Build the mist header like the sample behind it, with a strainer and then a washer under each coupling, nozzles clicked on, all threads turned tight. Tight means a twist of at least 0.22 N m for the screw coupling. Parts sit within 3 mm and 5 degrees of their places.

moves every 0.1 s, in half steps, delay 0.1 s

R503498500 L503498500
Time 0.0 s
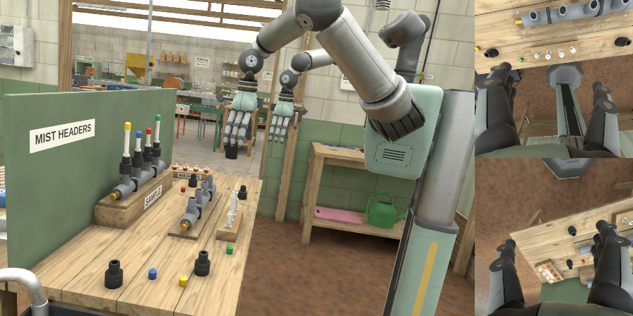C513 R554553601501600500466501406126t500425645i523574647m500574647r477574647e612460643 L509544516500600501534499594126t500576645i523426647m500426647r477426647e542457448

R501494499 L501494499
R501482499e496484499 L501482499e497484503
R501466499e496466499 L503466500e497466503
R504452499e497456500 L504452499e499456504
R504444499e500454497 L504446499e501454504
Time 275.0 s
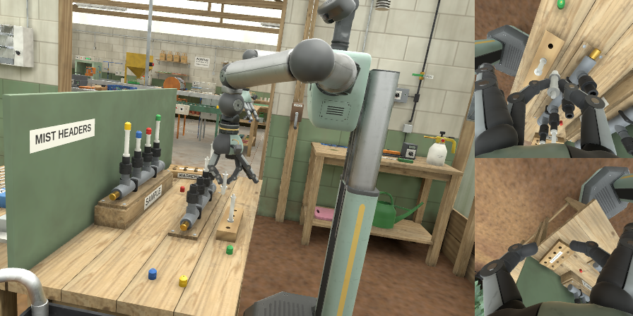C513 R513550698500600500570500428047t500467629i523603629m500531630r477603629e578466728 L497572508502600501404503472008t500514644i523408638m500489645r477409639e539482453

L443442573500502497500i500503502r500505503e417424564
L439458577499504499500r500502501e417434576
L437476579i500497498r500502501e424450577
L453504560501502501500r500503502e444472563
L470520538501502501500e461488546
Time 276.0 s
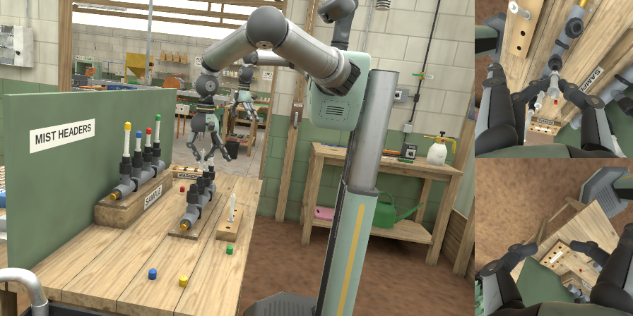C513 R513550698500600500570500428047t500467629i523603629m500531630r477603629e578466728 L480566530503600501403503474008t500514644i523414642m500489645r477416642e517467474

Lr500504502
hold
hold
L503498497
Lr500502501
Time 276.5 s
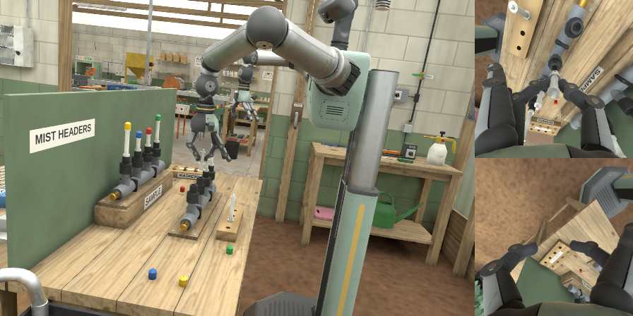C513 R513550698500600500570500428047t500467629i523603629m500531630r477603629e578466728 L479566530503600501403503474008t500514644i523414642m500489645r477420644e517467474

hold
L501500499
L501510499501500499500
L501526499503500497500
L503532497503500497500
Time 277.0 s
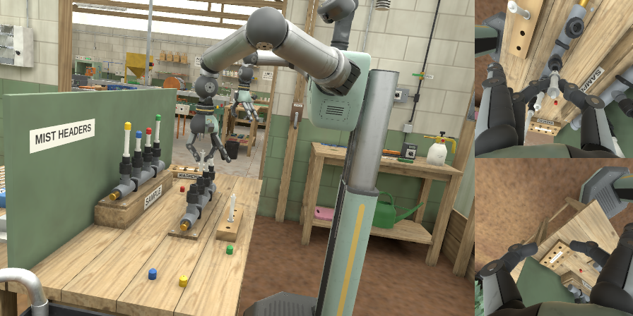C513 R513550698500600500570500428047t500467629i523603629m500531630r477603629e578466728 L479569530504600502403504474008t500514644i523414642m500489645r477421645e516469474

L501526499
L501522499
L503520500
L503520500
L503520500
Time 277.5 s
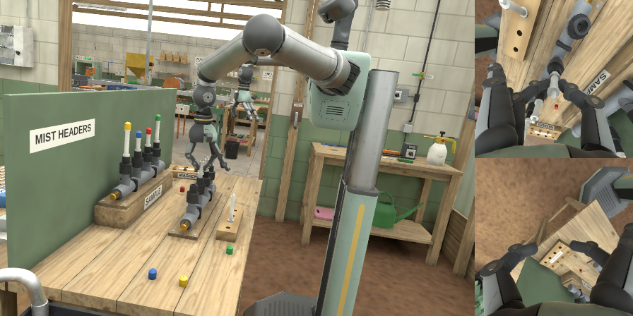C513 R513550698500600500570500428047t500467629i523603629m500531630r477603629e578466728 L479576530505600502403505474008t500514644i523414642m500489645r477421645e515472474

L501514499
hold
hold
L501500499500498500500t500491497i500498499m500513495
Lt500497499i500499500m500504499
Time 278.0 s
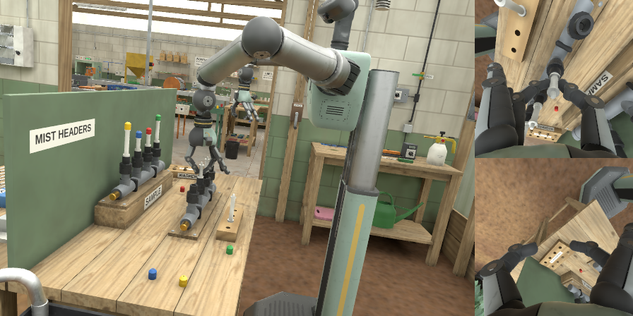C513 R513550698500600500570500428047t500467629i523603629m500531630r477603629e578466728 L479577530504600503404505474008t500514644i523414642m500488645r477421645e515473474

L501500499500498500500t500501500m500499500
L503500497500496500500i500501500
L503502497500496500500t500501500
L503496500t500501500m500500499
L503470500500498500500t500503500i500496498m500497500r500498499
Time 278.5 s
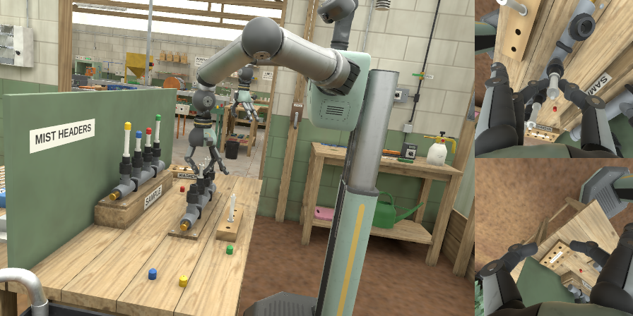C513 R513550698500600500570500428047t500467629i523603629m500531630r477603629e578466728 L479577530505600503404505472012t500516644i523418644m500486645r477421645e515473474

L501444499t500507500i500494496m500493500r500491495
L504436496500498500500t500507500i500488492m500493501r500486492e511468497
L513444490500496500500i500484489m500495501r500486492
L534470475499492501500i500486490r500487491
L560500458499488501500t500501501r500490492
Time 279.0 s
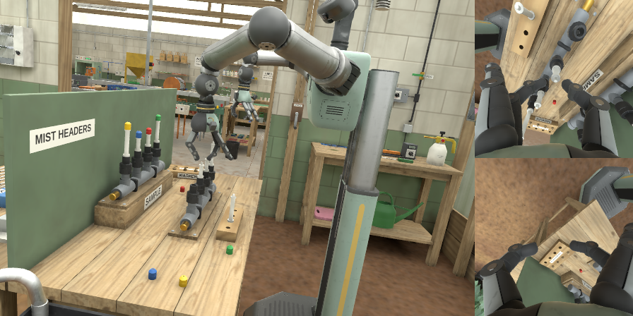C513 R513550699500600500570500428047t500467629i523603629m500531630r477603629e578466728 L483564528504600502405504468026t500523644i523407637m500479646r477406636e520468470

L577522444500486500500i500496497r500493494
L584536440500484500500i500496497r500495496
L583546441499484499500i500496497e564538443
L578552446497486500500i500496496e561538454
L558550460499488501500i500496496e550532465
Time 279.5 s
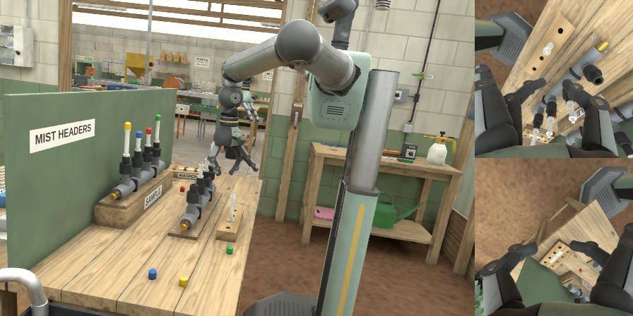C513 R513550698500600500570500428047t500467629i523603629m500531630r477603629e578466728 L504575513503600502411504455026t500523645i523402633m500479646r477398629e538477454

L541542473500490500500e534524478
L520522486500494500500i500495496e514510492
L507508496e501506499
hold
hold
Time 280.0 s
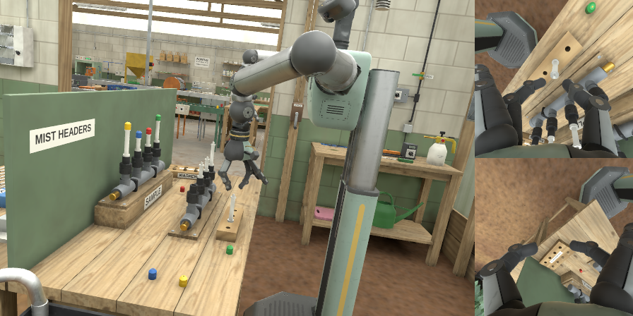C513 R513550698500600500570500428047t500467629i523603629m500531630r477603629e577466728 L509581509503600502413504450026t500523645i523399631m500479646r477398630e543481451

Li500498498
hold
L503510500
L501534501i500498498e484516510
L501556501i500497497e479528513
Re497502500 L501570501500498500500e479536510
